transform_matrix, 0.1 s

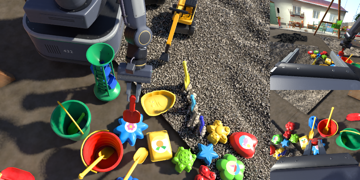R 371 -543 357, 2 -58 -82, -100 0 -3, 19. L 425 23 495, 63 -78 -7, -77 -63 6, 110. Camera 407 -880 1060, -4 46 -88, 99 13 2
right matrix: -0.013 -1.000 0.023 0.371 -0.817 -0.003 -0.577 -0.543 0.576 -0.026 -0.817 0.357; gripper: 0.019
left matrix: 0.094 -0.774 0.626 0.425 -0.015 -0.630 -0.777 0.023 0.995 0.063 -0.071 0.495; gripper: 0.110

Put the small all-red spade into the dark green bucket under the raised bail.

right matrix: -0.147 -0.986 -0.073 0.329 -0.804 0.162 -0.572 -0.544 0.576 -0.026 -0.817 0.358; gripper: 0.000
left matrix: 0.093 -0.774 0.626 0.425 -0.015 -0.630 -0.776 0.023 0.996 0.063 -0.070 0.495
